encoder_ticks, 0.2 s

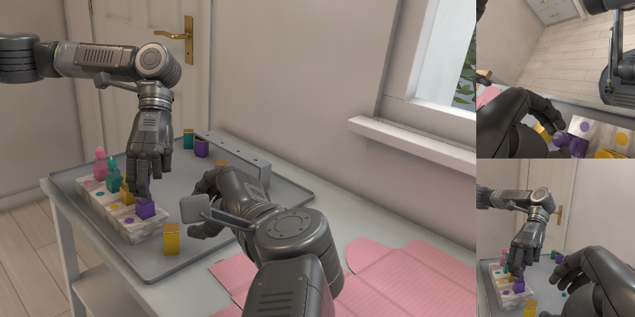R joints 57 78 -54 114 147 -38 -40, 431 -185 158, -9 71 -70, 66 57 50, 36, tips 15 21 124, 21 72 125, 4 72 125, -12 73 122, -28 75 109. L joints 96 23 -86 82 123 -82 -75, 457 14 100, 0 0 -100, 68 74 0, 21, tips 16 -28 124, 24 -64 125, 7 -65 125, -10 -42 56, -22 -41 51. Torso joints 185. Base. Camera 149 -551 472, 62 65 -44, 74 -68 5
2692,2932,1439,3349,3725,1613,1588,36,15,21,124,21,72,125,4,72,125,-12,73,122,-28,75,109,3144,2305,1070,2978,3444,1111,1194,21,16,-28,124,24,-64,125,7,-65,125,-10,-42,56,-22,-41,51,185,0,0,2048

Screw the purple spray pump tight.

2692,2932,1439,3349,3725,1613,1588,37,15,21,125,21,72,126,4,72,125,-12,73,122,-27,75,109,3144,2314,1070,2990,3440,1126,1217,22,16,-28,124,24,-66,125,7,-65,124,-10,-41,58,-22,-40,54,185,0,0,2048
